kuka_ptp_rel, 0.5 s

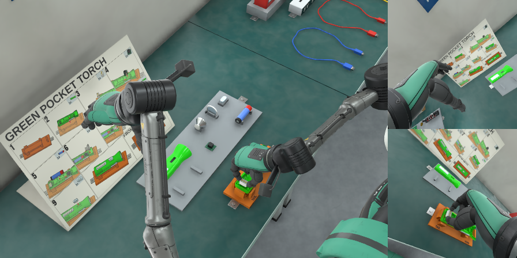R joints 61 28 -83 120 19 -91 79, 413 13 65, 5 -3 -100, 99 11 5, 7, tips 15 31 124, 16 61 126, 7 44 66, -10 42 58, -21 41 53. L joints 76 44 -32 99 54 -105 30, 548 258 374, 0 0 -100, -100 0 0, 96, tips 15 12 123, 21 -106 124, 4 -106 125, -12 -107 122, -28 -104 102. Torso joints 270. Camera 47 624 1157, 41 -47 -79, -75 -66 1

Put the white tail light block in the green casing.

R: PTP_REL {A1 -0.62, A2 -0.41, A3 -0.98, A4 -0.87, A5 -1.77, A6 0.30, A7 0.51}
R: GRIP(0.0)
